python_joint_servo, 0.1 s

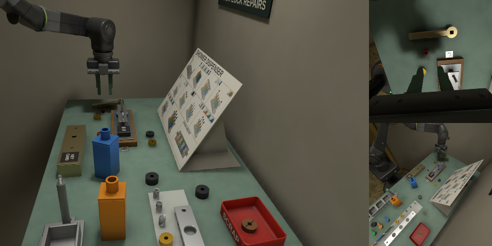R joints -49 51 51 0 78 -41, 537 441 97, 0 -1 -100, 100 -1 0, 29. Torso joints 409. Camera 551 -613 498, 25 86 -45, 97 -24 8
arm.servo_j([-0.847, 0.894, 0.892, -0.002, 1.358, -0.711])
arm.gripper.move(0.029)
torso.move(0.409)

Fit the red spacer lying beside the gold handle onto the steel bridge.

arm.servo_j([-0.878, 0.940, 0.898, 0.002, 1.302, -0.681])
